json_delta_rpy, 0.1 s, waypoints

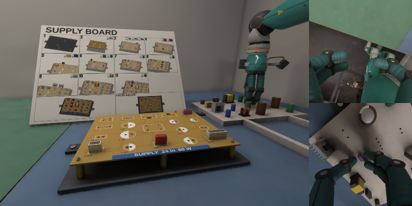R 589 -434 35, 0 0 -100, -86 51 0, 13, tips 0 -16 146, 12 14 147, -12 14 146. L 272 326 202, 0 1 -100, 28 -96 -1, 43, tips 0 31 130, 12 -29 130, -12 -29 131. Base. Head -11 15. Camera 186 -18 149, 95 -19 -26, -19 -98 0

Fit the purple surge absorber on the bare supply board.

{"right": {"position": {"x": 0.0, "y": 0.3, "z": 0.9}, "grip": 0.02, "thumb": {"thumb_x": 0.0, "thumb_y": 5.0, "thumb_z": 0.0}, "index": {"index_x": 0.0, "index_y": -4.9, "index_z": 0.0}, "middle": {"middle_x": 0.0, "middle_y": -4.0, "middle_z": 0.0}}, "left": {"position": {"x": 0.1, "y": -0.3, "z": 0.7}, "rotation": {"roll": -0.6, "pitch": -0.3, "yaw": 0.0}, "thumb": {"thumb_x": 0.0, "thumb_y": -0.1, "thumb_z": 0.0}, "index": {"index_x": 0.0, "index_y": 0.5, "index_z": -0.1}, "middle": {"middle_x": 0.0, "middle_y": 0.2, "middle_z": 0.3}}, "base": {"forward": -0.3, "left": -0.4, "turn_left": 0.0}, "head": {"pan": -0.1, "tilt": 0.0}}
